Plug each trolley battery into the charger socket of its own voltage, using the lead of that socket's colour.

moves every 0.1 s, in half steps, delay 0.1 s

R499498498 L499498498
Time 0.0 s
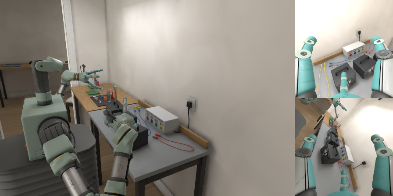C518 R471595464483507598593467518142t500418647i571541647m429541647e466638357 L409583615600507505508463407142t500582647i571459647m429459647e324640590

B502502506
B507508521
R498498501 L498498501 B514515539
B518520550
B517520549
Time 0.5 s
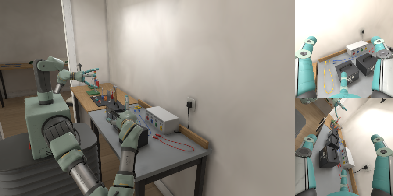C518 R472595475475506597591467525142t500418647i571541647m429541647e472638366 L399582621599507513515463408142t500582647i571459647m429459647e318640591

B513516538
B507508519
hold
hold
hold
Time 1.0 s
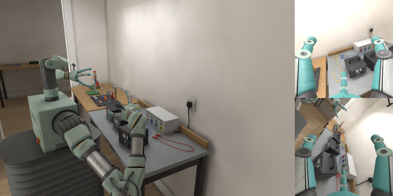C518 R471595492467507594588467534142t500418647i571541647m429541647e484638386 L385583630597507522523463410142t500582647i571459647m429459647e306640592

hold
hold
hold
hold
hold
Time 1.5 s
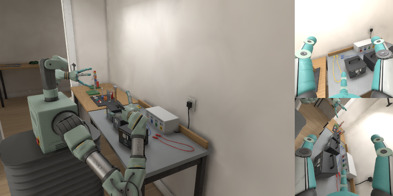C518 R472595492467507594588467534142t500418647i571541647m429541647e484638386 L385583631597507522523463410142t500582647i571459647m429459647e306640592

hold
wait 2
Lt500495500i495503500m505503500
Lt500491502i489506503m511506503
Lt500469507i472516506m528516506
Lt500459505i472516504m528516504
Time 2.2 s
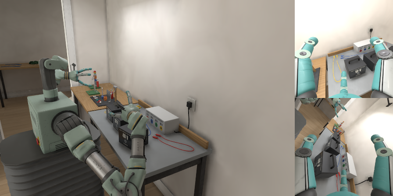C518 R472595492467507594588467534142t500418647i571541647m429541647e484638386 L386583630597507522523463410138t500577647i566462647m434462647e306640592

Lt500457502i472516502m528516502
Lt500454491i472516497m528516497
Lt500455481i477513495m523513495
Lt500458473
Lt500465465
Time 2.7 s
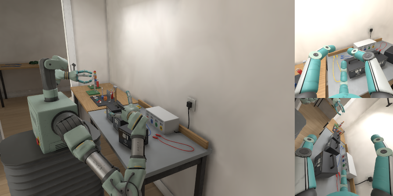C518 R472595492467507594588467534142t500418647i571541647m429541647e484638386 L386583630597507522523463410030t500511645i525485650m475485650e306640592

Lt500474470
Lt500485480
Lt500494488
hold
Lt500500496
